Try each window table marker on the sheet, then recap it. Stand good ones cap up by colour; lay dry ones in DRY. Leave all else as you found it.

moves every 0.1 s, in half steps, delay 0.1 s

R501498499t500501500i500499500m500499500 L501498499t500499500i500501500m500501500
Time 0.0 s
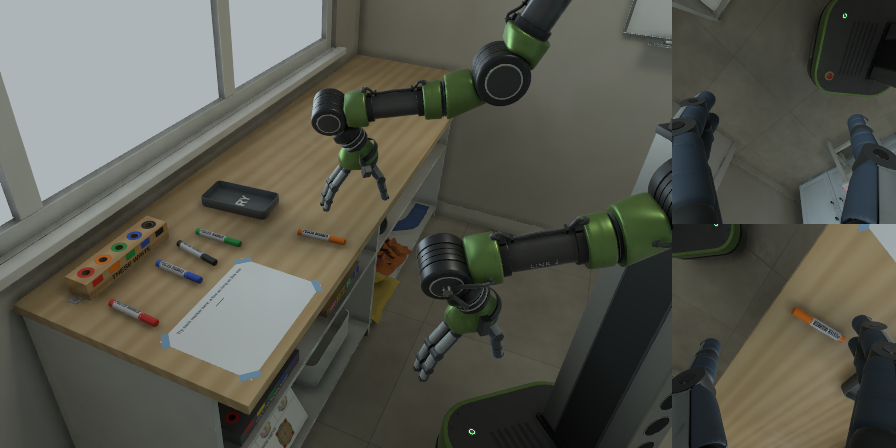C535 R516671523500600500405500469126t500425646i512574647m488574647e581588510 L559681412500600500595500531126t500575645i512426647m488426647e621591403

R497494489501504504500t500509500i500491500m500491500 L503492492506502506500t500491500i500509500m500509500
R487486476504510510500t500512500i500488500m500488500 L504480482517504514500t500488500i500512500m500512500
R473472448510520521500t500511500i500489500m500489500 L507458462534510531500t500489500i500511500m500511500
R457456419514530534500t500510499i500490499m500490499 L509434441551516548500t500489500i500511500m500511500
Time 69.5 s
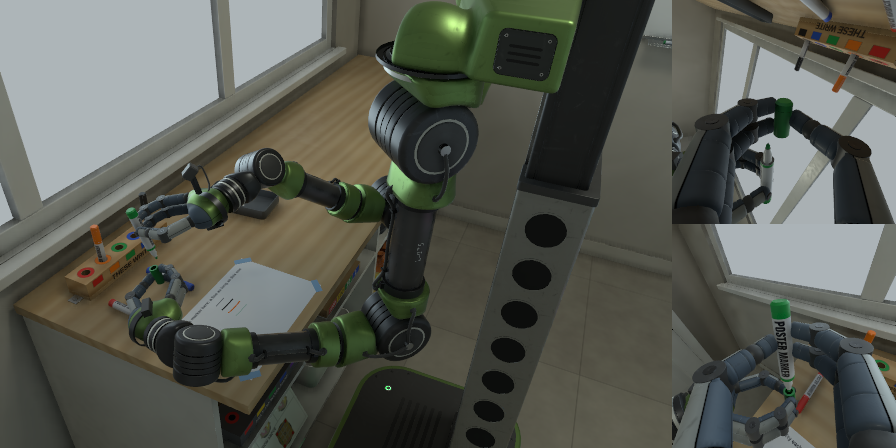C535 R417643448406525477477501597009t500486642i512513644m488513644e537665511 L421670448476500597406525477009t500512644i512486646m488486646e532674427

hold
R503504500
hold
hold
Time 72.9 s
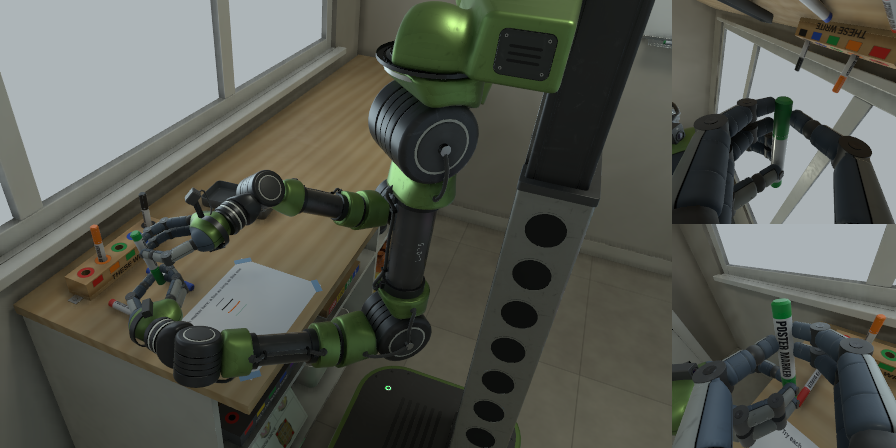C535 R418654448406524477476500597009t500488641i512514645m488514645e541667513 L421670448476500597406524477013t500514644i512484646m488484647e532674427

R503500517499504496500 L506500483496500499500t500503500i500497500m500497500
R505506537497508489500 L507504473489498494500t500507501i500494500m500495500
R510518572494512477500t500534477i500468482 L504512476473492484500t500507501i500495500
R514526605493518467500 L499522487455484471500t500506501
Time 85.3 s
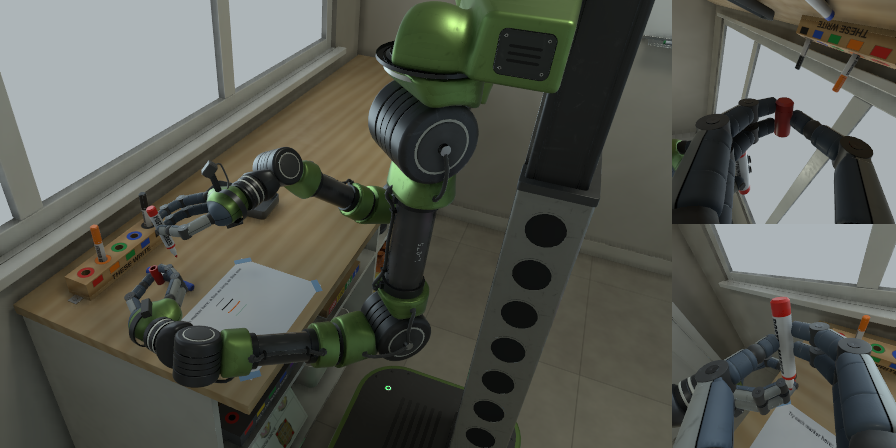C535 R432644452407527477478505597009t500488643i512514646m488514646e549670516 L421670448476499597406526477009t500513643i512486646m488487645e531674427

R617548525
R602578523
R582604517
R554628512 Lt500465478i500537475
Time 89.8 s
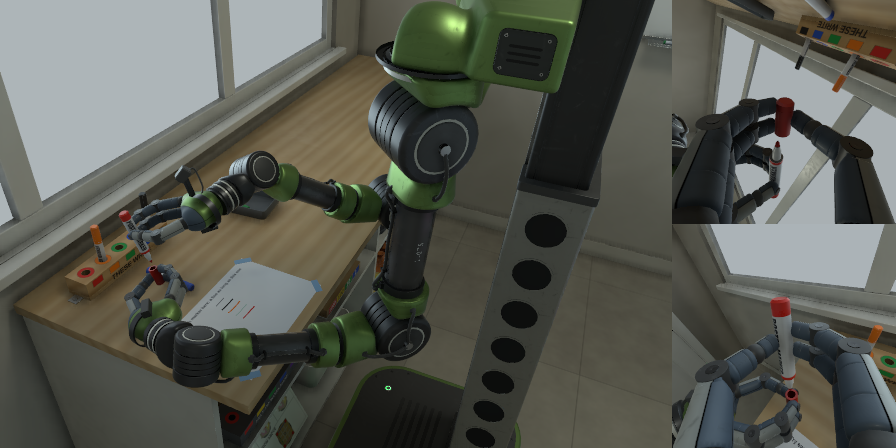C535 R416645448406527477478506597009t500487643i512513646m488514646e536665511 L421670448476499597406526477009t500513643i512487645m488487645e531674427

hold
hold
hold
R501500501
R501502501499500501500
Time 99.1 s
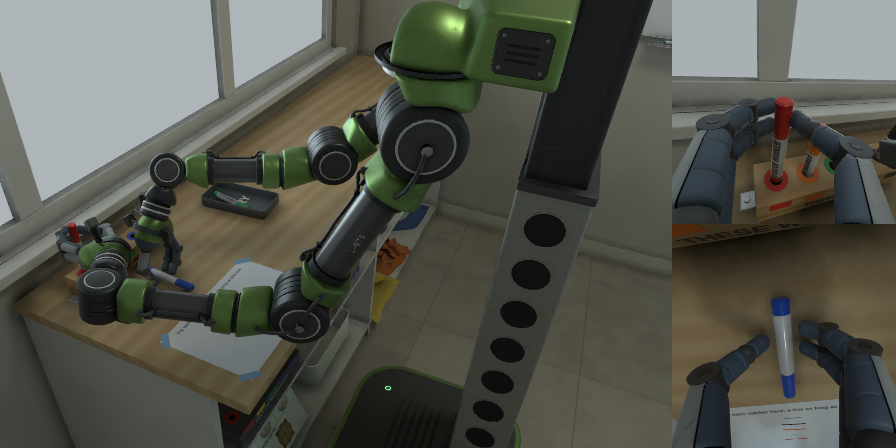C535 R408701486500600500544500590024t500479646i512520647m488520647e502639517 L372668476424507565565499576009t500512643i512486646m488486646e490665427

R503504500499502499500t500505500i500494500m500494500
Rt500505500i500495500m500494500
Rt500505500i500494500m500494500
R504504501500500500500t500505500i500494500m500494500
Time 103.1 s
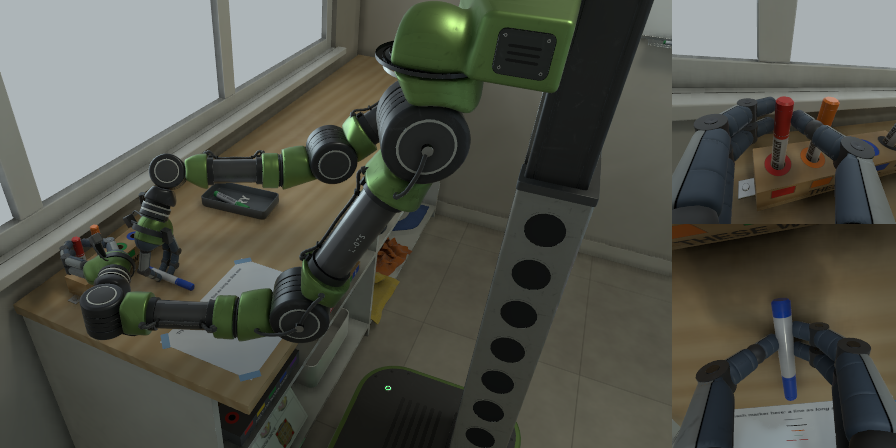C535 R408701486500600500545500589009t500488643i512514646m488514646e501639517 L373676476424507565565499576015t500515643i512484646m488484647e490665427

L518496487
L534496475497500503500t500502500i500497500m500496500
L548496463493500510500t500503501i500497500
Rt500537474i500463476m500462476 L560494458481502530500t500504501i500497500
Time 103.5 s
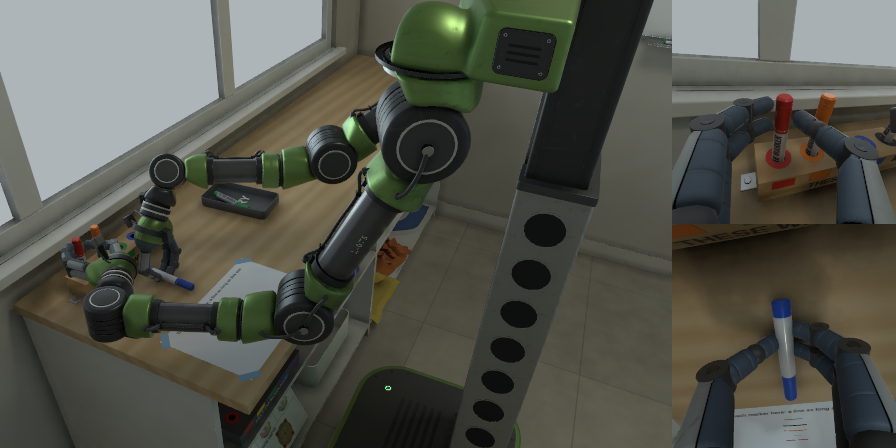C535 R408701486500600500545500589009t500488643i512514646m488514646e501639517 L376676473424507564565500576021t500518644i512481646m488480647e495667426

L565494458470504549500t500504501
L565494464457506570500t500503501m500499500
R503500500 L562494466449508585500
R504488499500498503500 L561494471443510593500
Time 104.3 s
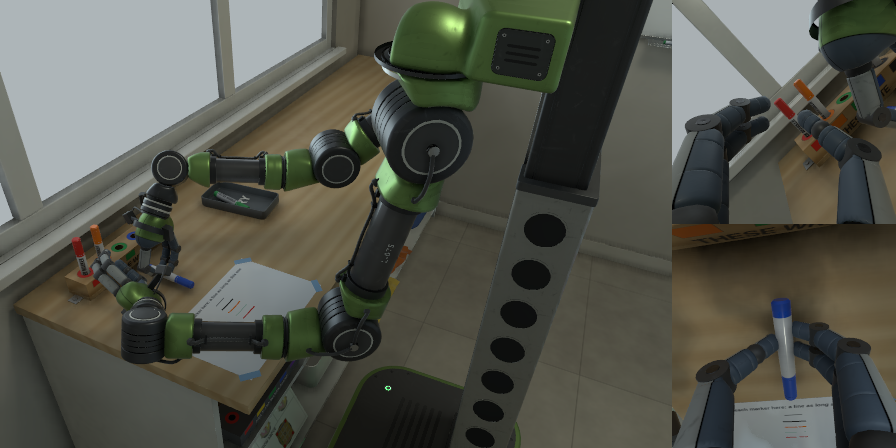C535 R409693484488599501539504592009t500488643i512514646m488514646e508646516 L399674460439478576522588543027t500523645i512478646m488478647e515673424

R537378435509464581500 L561492471440508599500
R543376427511458591500 L561492471440508599500
R544380422512456598500 L560492469442508597500
R544390420512456600500 L560490469442508597500
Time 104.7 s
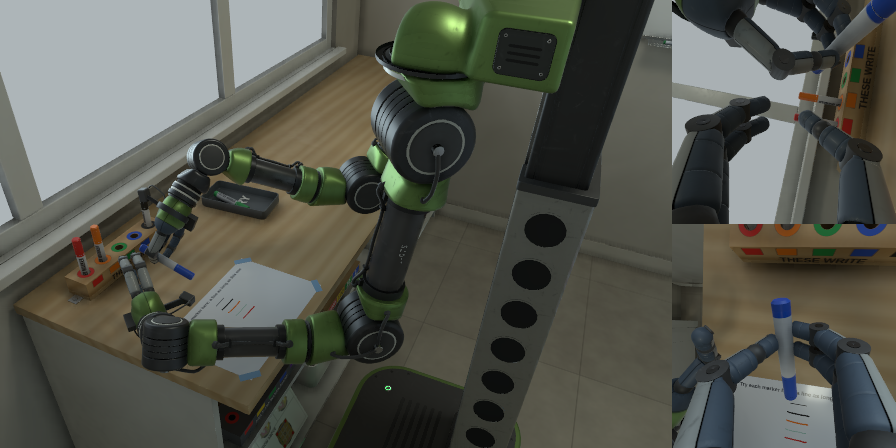C535 R415672471440580498512512599009t500488643i512514646m488514646e527660514 L410672454457477587466594508028t500523645i512478646m488478647e523674425

R543402421511456602500t500537475 L560490472442508597500
R537420429509460592500 L560490472442508597500
R529440444508466576500 L558490473443508593500
R519462462505478551500 L548492486450506580500
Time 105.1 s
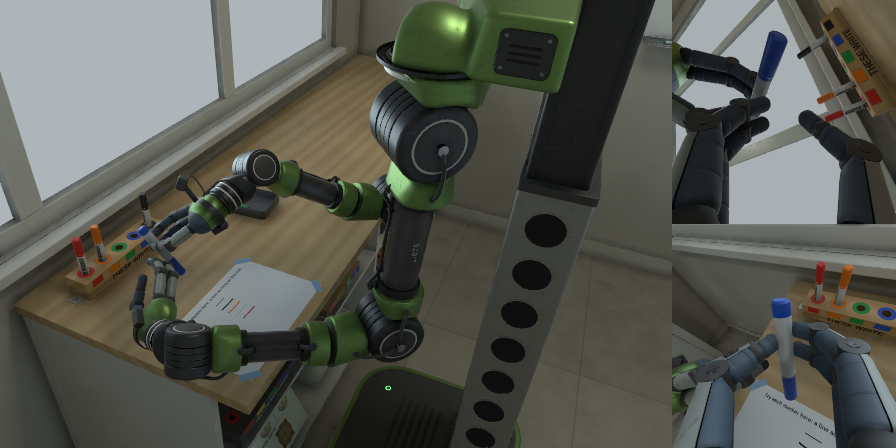C535 R420657459411542484485506599009t500488643i512514646m488514646e542668516 L419671450471487595424564485028t500523645i512478646m488478647e531674427

R510480479503486528500 L535494502460506565500
R506490492500494514500 L521494518474504542500
L508496528487502524500
L501498527
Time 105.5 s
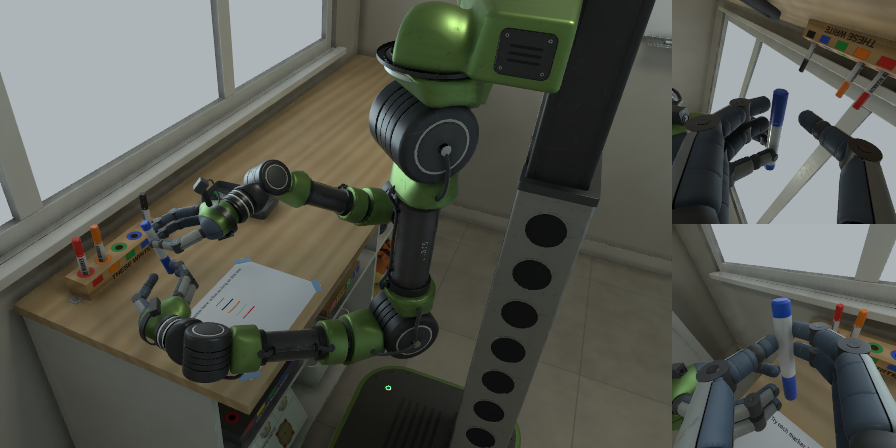C535 R421653455406526477476500597009t500488643i512514646m488514646e545669516 L425670450476500597407528477028t500523645i512478646m488478647e536674428

hold
L501498507
Rt500537476i500462475m500462475
hold
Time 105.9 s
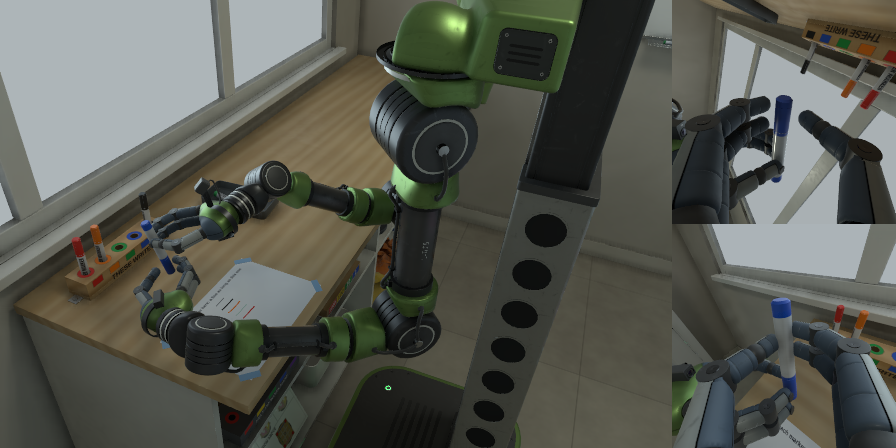C535 R421653455406525477476501597009t500488643i512514646m488514646e545669516 L424670453476500597406526477028t500523645i512478646m488478647e536674428

hold
L501498507t500496500i500504500m500506500
L500498511499500501500
Lt500496500i500504500
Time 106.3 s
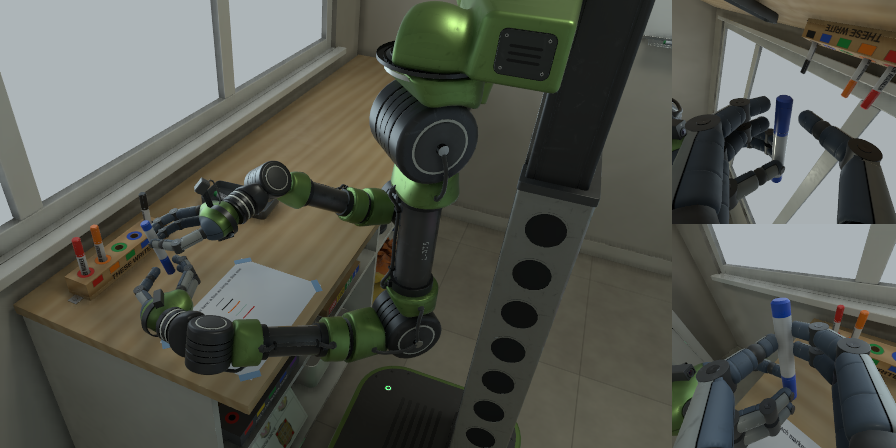C535 R421654455406526477476501597009t500487644i512513646m488513646e545669516 L424670454476500597406526477025t500522645i512480646m488480647e536674428

Lt500496500i500504500m500506499
Lt500496500i500504500m500506499
Lt500496500i500504500m500505500
Lt500496500i500505500m500499500
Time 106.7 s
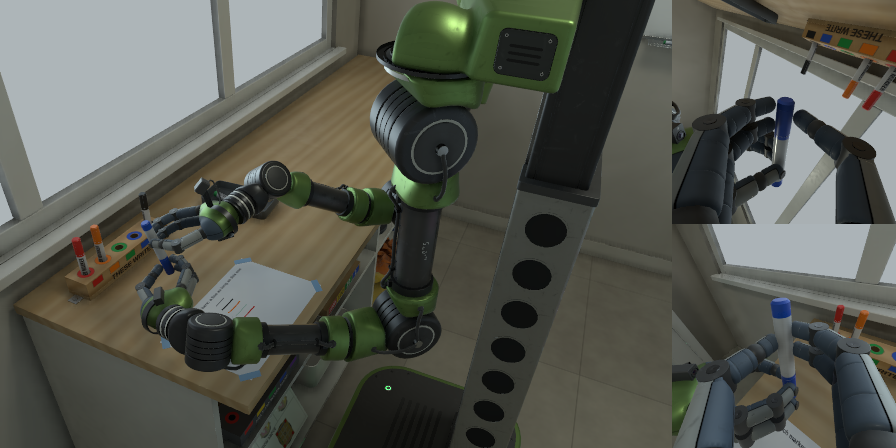C535 R421654455406525477476501597009t500487644i512513646m488513646e545669516 L424670454476500597406525477015t500517645i512485646m488486647e536674428

R501496501 Lt500501500i500505500
R500490500 Lt500492497i500506498m500509497
R499482501 Lt500474486i500520490m500523490
R497470500 L503500503t500460473i500531482m500533482
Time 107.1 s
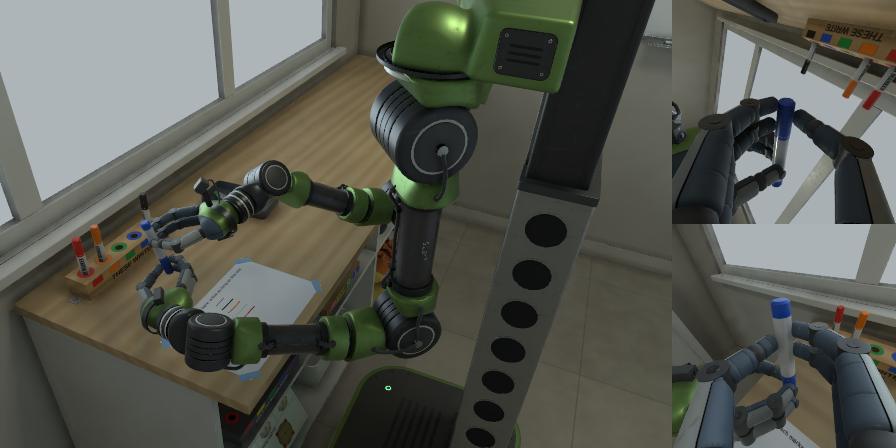C535 R421653455406526477476501597009t500487644i512513646m488513646e544669516 L424670454476500597406525477011t500515645i512487646m488487646e536674428

R494458500 Lt500459469i500534479m500536479
R490446499
R492454497 Lt500461471m500536478
R493464499 Lt500462472i500535478
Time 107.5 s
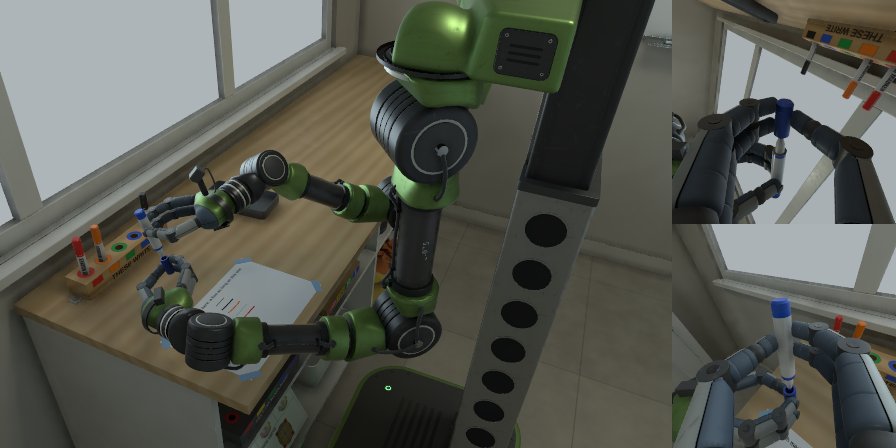C535 R419645455406525477476501597009t500487644i512513646m488513646e540667515 L424670455476500597406525477009t500513643i512487646m488486647e537674428

R497472500 Lt500462473m500537477
R500484500
hold
hold
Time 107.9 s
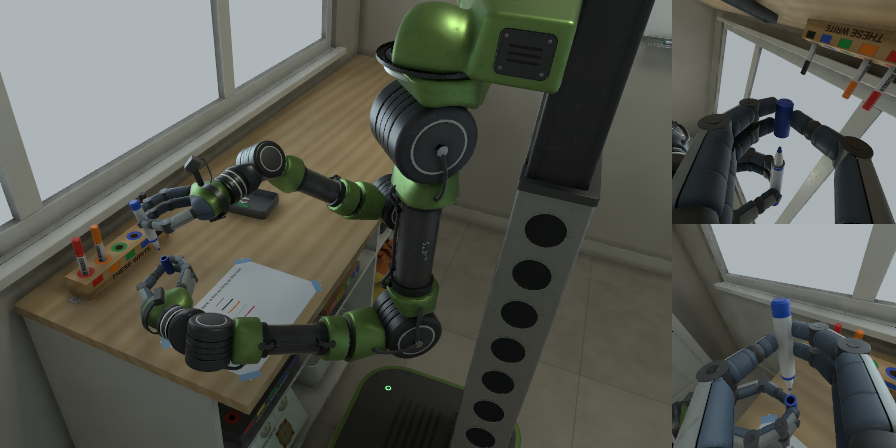C535 R419642455406526477476501597009t500487644i512513646m488513646e538666514 L424670455476500597406525477009t500513643i512487646m488486647e537674428

hold
R513498507
R525498517
R548500531
R568504546
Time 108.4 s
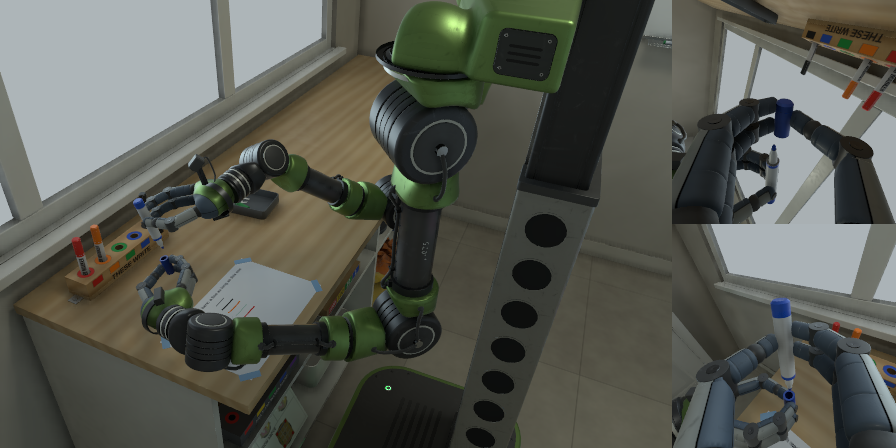C535 R424642458406526477476501597009t500487644i512513646m488513646e541668516 L424670455476500597406525477009t500513643i512487646m488486647e537674428

R586510556
R597522564t500536476i500462474m500462474
R597544564 Lt500463474
R592570558
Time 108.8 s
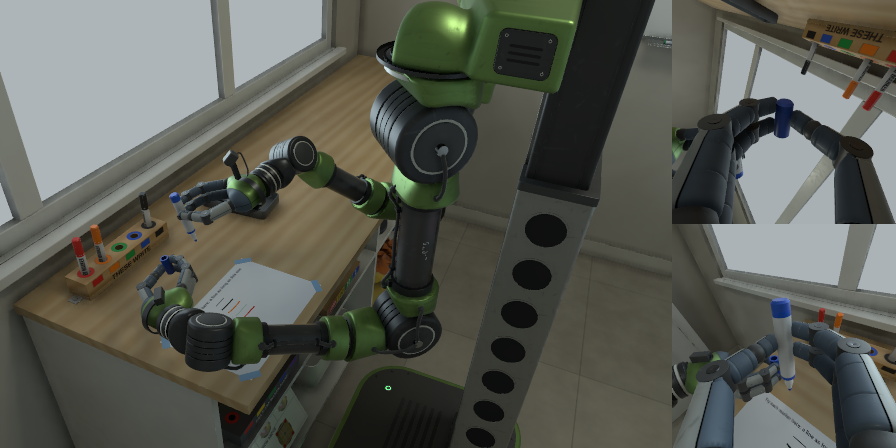C535 R438646467406526477476501597009t500487644i512513646m488513646e557673523 L424670455476500597406525477009t500513643i512487646m488486647e537674428

R570600546
R549624533
R527640519
R514644509
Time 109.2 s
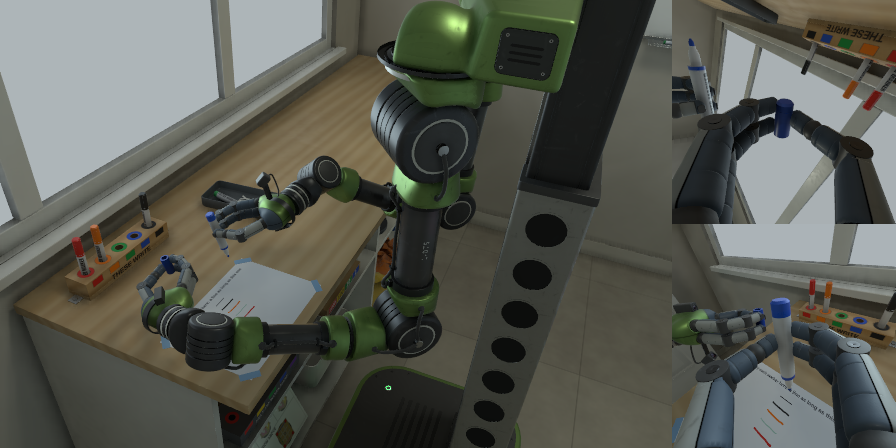C535 R447666474406525477476501597009t500487644i512513646m488513646e575674529 L424670455476500597406525477009t500513643i512487646m488487647e536674428

R507628504
R504602501
R503564503 Lt500463475i500536477m500538476
R503536503
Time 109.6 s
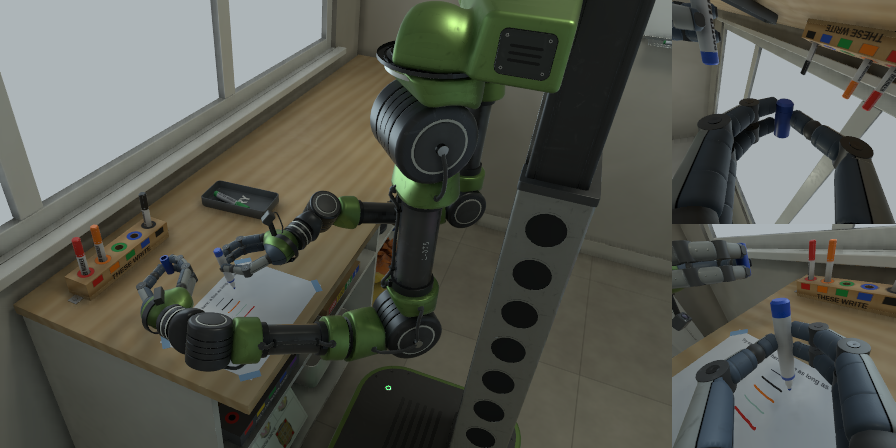C535 R448685474406525477476501597009t500487644i512513646m488513646e579674530 L424670455476500597406525477009t500513643i512487646m488487647e536674428

R504514507
R508504511
R513502518
R514502526
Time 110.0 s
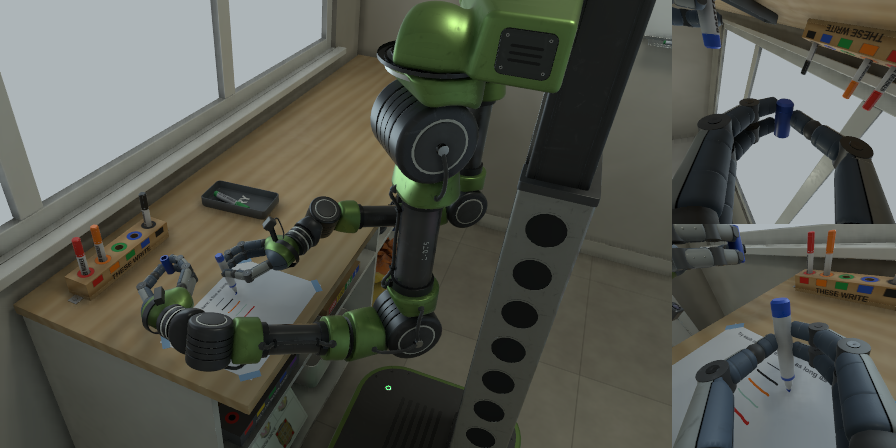C535 R449687476406525477476501597009t500487644i512513646m488513646e580674530 L424670455476500597406525477009t500513643i512487646m488487646e536674428

R515502530
R517502531
R517502528
R515502524501500499500
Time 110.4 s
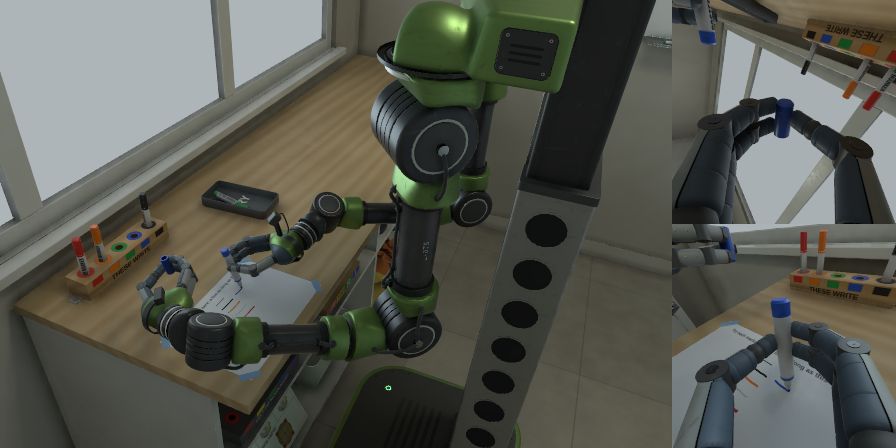C535 R451687481406525477476501597009t500487644i512513646m488513646e583674531 L424670455476500597406525477009t500513643i512487646m488487646e536674428

R510502516
R506502509
hold
R503502503
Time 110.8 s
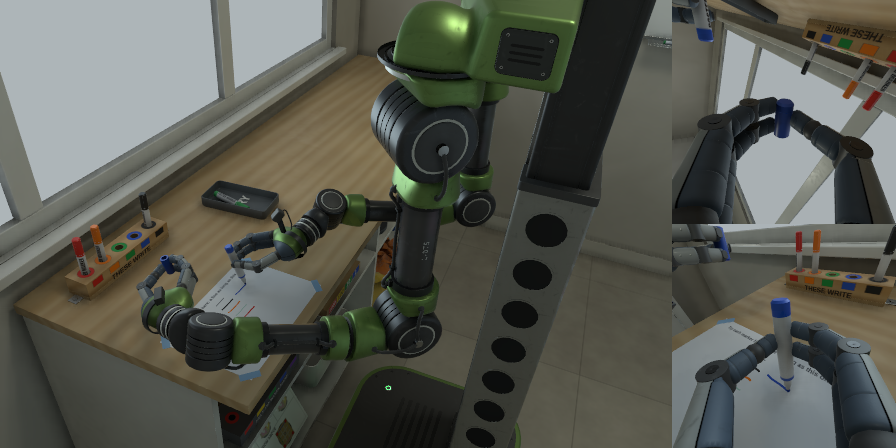C535 R452687483406526477476500597009t500487644i512513646m488513646e585674531 L424670455476500597406525477009t500513643i512487646m488487646e536674428

hold
Lt500464476i500536476m500538475
hold
R503500500
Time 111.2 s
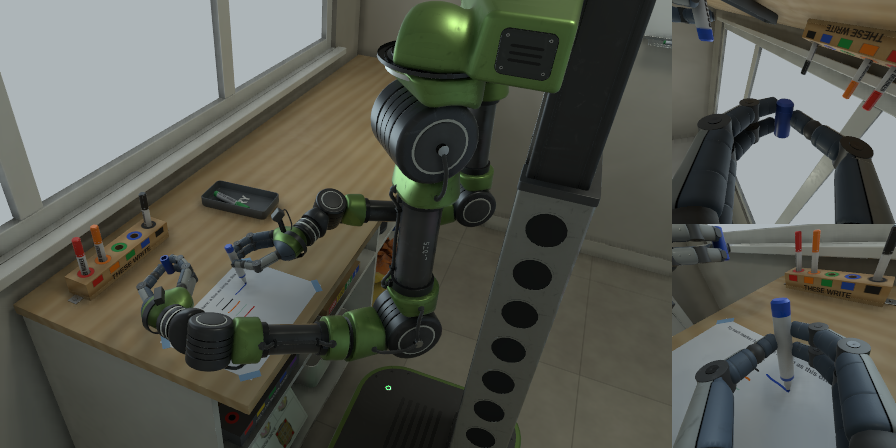C535 R452687484406526477476500597009t500487644i512513646m488513646e585674531 L424670455476500597406525477009t500513643i512487646m488487646e536674428

R503492500
R503476500
R503442500
R501408499
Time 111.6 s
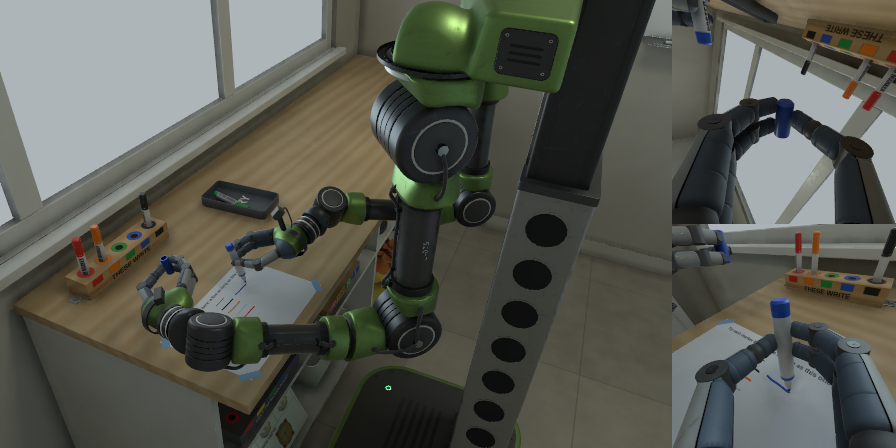C535 R452683484406526477476500597009t500487644i512513646m488513646e585674531 L424670455476500597406525477009t500513643i512487646m488487646e536674428

R500378497
R493360493499500501500
R480356483
R466366469
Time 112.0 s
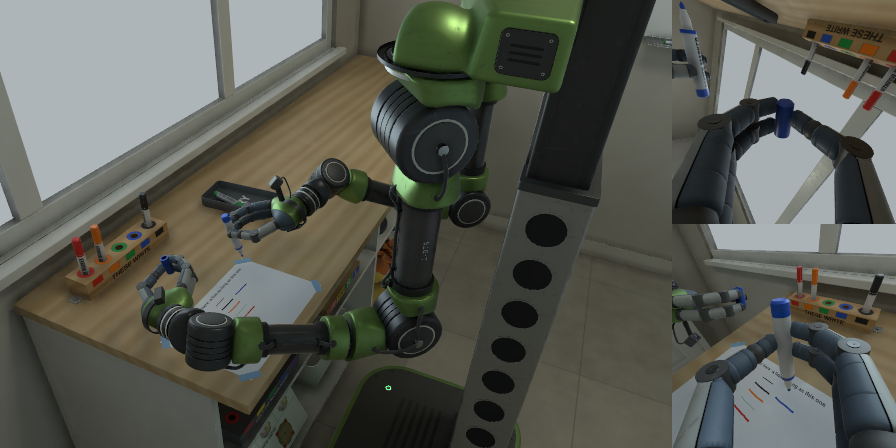C535 R451661482406526477476501597009t500487644i512513646m488513646e578674530 L424670455476500597406525477009t500513643i512487646m488487646e536674428

R448390453
R434416442
R427444435
R424464432t500537477m500463475
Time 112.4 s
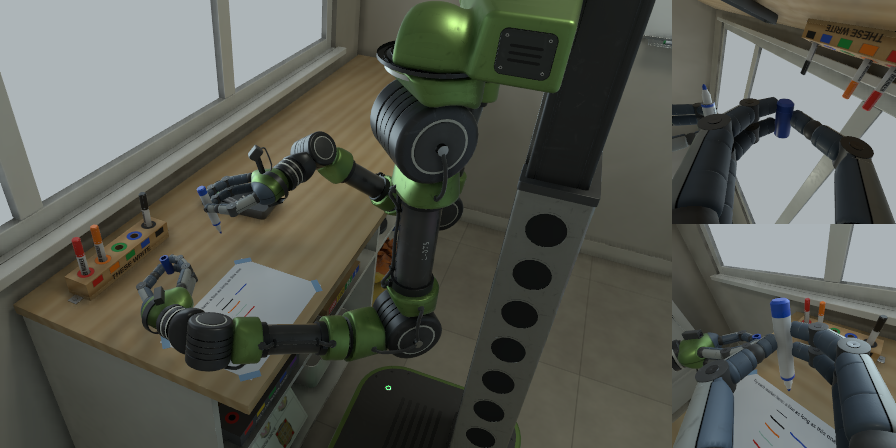C535 R440644473406526477476501597009t500487644i512513646m488513646e560673524 L424670455476500597406525477009t500513643i512487646m488487646e536674428

R427478435
R432486440
R441492446
R447496452
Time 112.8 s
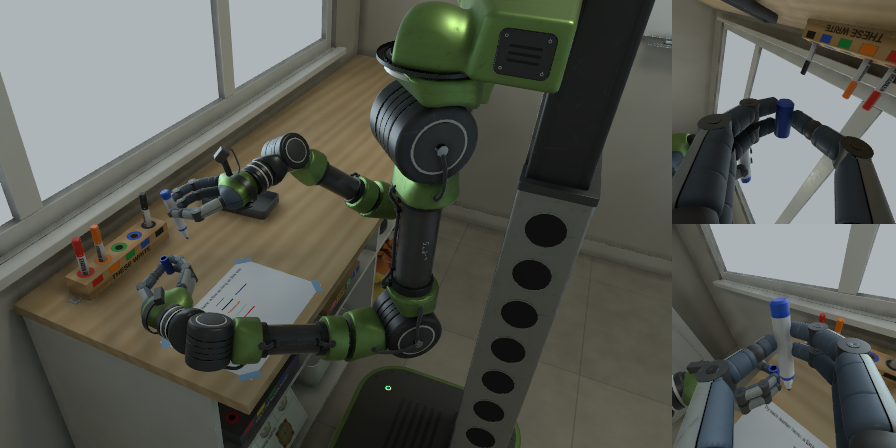C535 R427642462406526477477501597009t500486644i512512645m488512646e546669518 L424670455476500597406525477009t500513643i512487646m488487646e537674428

R456502459 Lt500464477i500536476m500538475
R466508469
R480514480
R493516490
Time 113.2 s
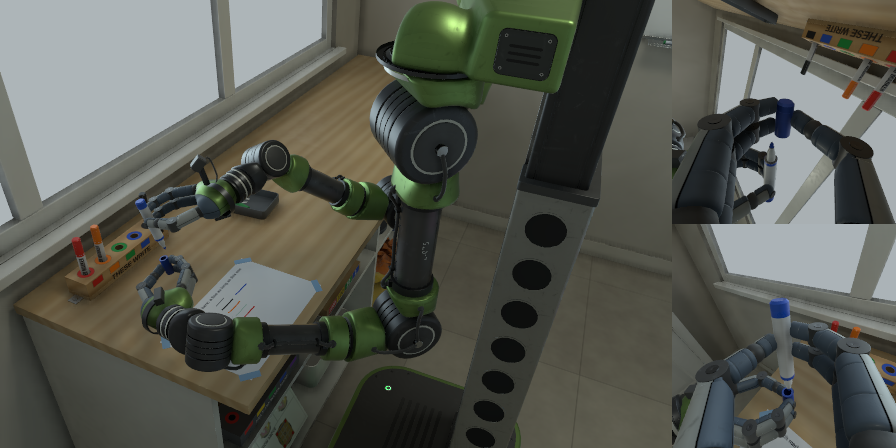C535 R420643455406525477476501597009t500486644i512512645m488512645e540667515 L424670455476500597406525477009t500513643i512487646m488487646e537674428

hold
hold
hold
R503500500
R501504501
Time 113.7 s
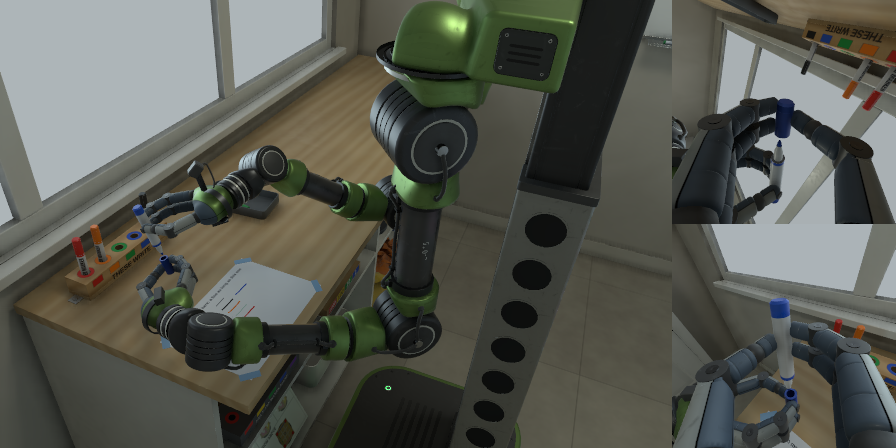C535 R420645455406525477476501597009t500486644i512512645m488512645e540667515 L424670455476500597406525477009t500513643i512487646m488487646e537674428

R503508503
R504514504
R507520504
R508528503
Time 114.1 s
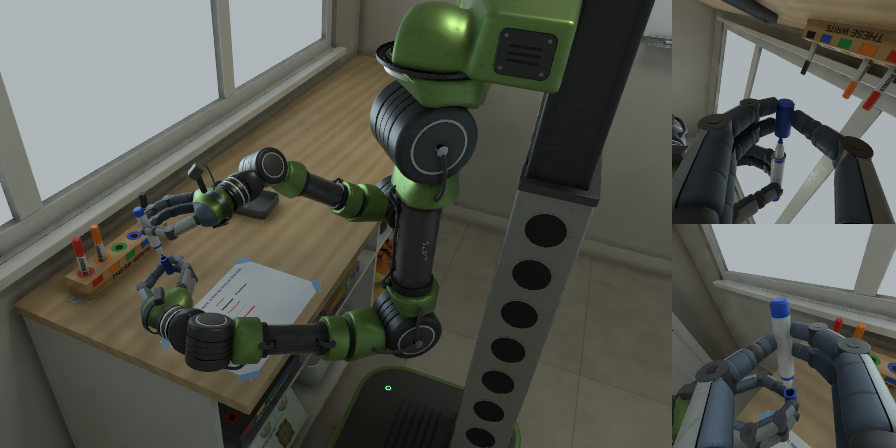C535 R420647455406525477476501597009t500486644i512512645m488512645e541667515 L424670455476500597406525477009t500513643i512487646m488487646e537674428

R511532503
R511534503
R511532503 L503498500501500501500
R511532503501500499500
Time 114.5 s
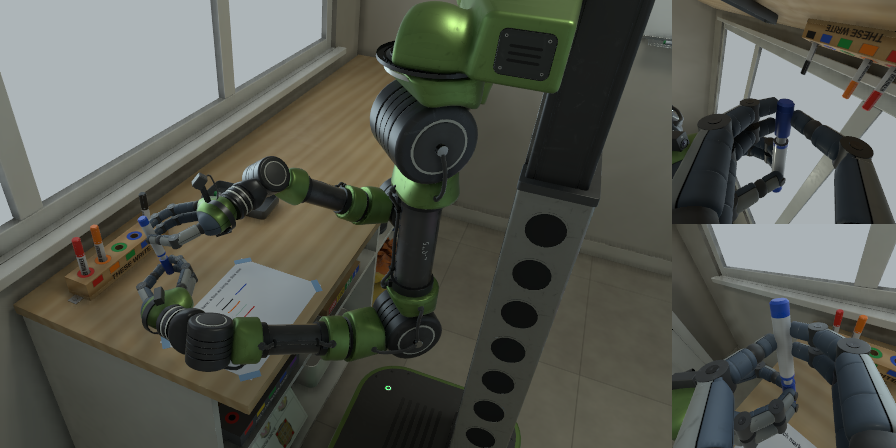C535 R421653455406525477476501597009t500486644i512512645m488512645e544669516 L424670455476500597406525477009t500513643i512487646m488487646e537674428

R511532503 L503498500504500501500
R511536503501500496500 L500494500
R511538503501500493500 L500490500504498501500
R511538503t500541469i500466480m500466480 Lt500461471i500534480m500536479
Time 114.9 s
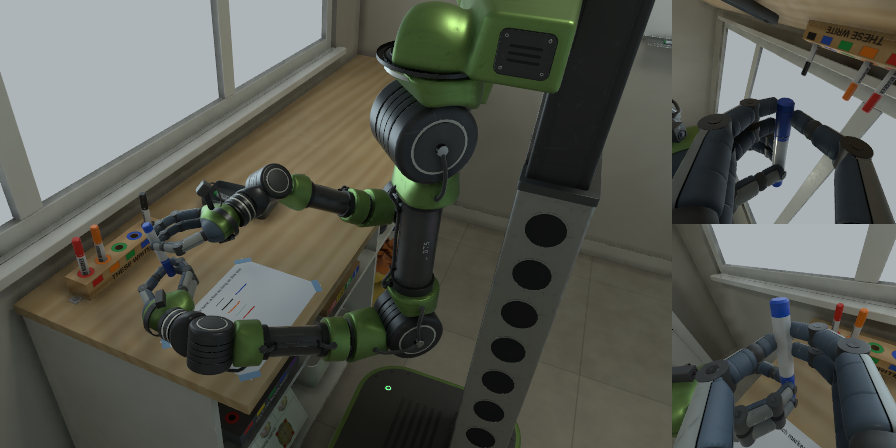C535 R422655456406525477477501597009t500486644i512512645m488512645e546669517 L424672455476499597406526477009t500514644i512487646m488487646e537674428

R510536501 L497484500504498504500
hold
R510530501 L496478499
hold
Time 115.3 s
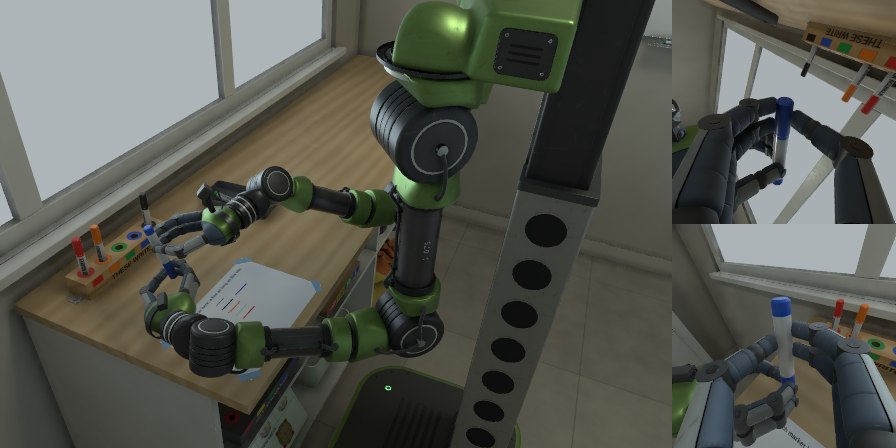C535 R422657456406525477477501597009t500487644i512513646m488513646e546669517 L425673455476498597406525477009t500513643i512487646m488487647e538674429

hold
R507522501 L496476499501500501500
R506514500501498496500
R503502500501498499500 L496476499499500501500
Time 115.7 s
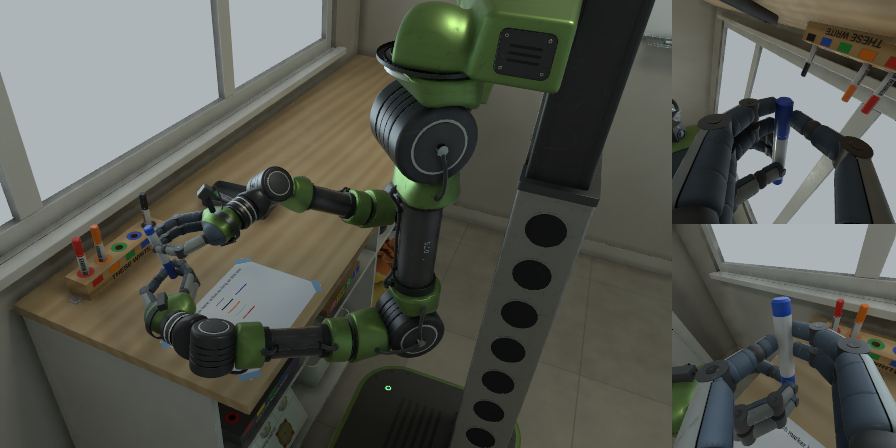C535 R422656456406526477477501597009t500487643i512513646m488513646e546669517 L425673455476499597406526477009t500512643i512486646m488486647e537674429

R500490500t500532480i500472486m500472486 L496478499499500501500
R499486501500500500500t500512494i500490496m500490496 L497482500497500500500
R499486501t500499500i500501500m500501500
R501490501t500498500i500502500m500502500
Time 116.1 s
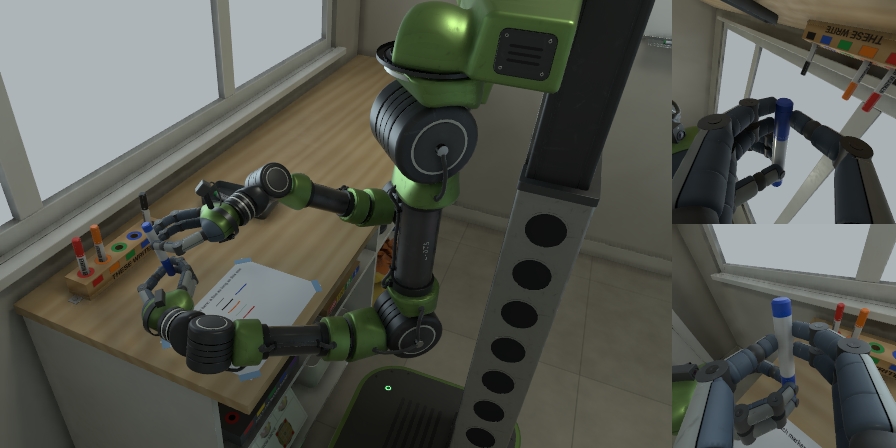C535 R421654455406525477476501597011t500486644i512514647m488514647e545669517 L424671455476500597406525477009t500512643i512486647m488486647e536674428

R508492503501500501500t500497500i500503500m500503500
R524492510t500497500i500503500m500503500 L501498504506500492500
R541490521t500495501i500505500m500505500 L497498511517500480500
R558488547t500487501i500512500m500512500 L490498521534498458500
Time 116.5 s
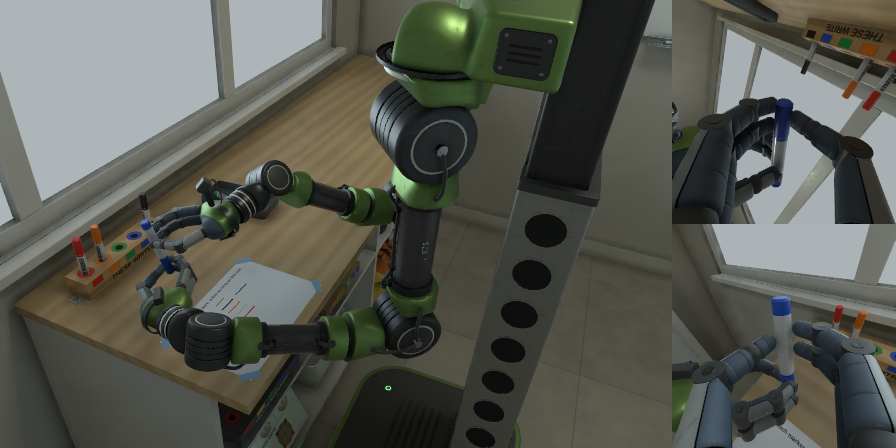C535 R423653456406525477476500597018t500483644i512518647m488518647e547670518 L424670455476499597407528477009t500512643i512486647m488486647e536674428

R572488575t500487501i500512500m500512500 L486498531550496439500
R579488605 L480498539563494424500
R583490623 L476496547567492417500
R581492631 L470494555570492414500
